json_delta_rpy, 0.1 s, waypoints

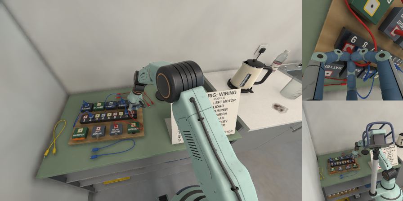R 564 235 935, -5 33 -94, 4 94 33, 4, tips 0 -13 136, 9 -1 133, -7 1 132. Base. Camera 47 195 1554, 67 -12 -73, -18 -98 0

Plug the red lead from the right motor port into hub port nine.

{"arm": {"position": {"x": 0.0, "y": 0.0, "z": -10.0}, "rotation": {"roll": 0.4, "pitch": 0.5, "yaw": 0.2}, "grip": 0.00, "thumb": {"thumb_x": 0.0, "thumb_y": -1.0, "thumb_z": -1.5}, "index": {"index_x": -0.6, "index_y": 3.4, "index_z": -0.6}, "middle": {"middle_x": 0.0, "middle_y": 2.8, "middle_z": -0.1}}, "base": {"forward": 0.0, "left": -0.3, "turn_left": 0.0}}
